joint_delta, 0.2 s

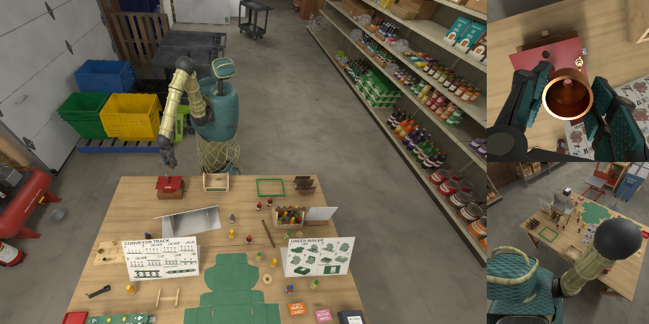R joints 170 8 -55 127 6 -41 4, 361 -617 338, 1 0 -100, 89 45 1, 49. Torso joints 704. Base. Camera 1436 -821 1518, -51 42 -75, 58 81 6

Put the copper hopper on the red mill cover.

R495519467510501528373487 B500500500
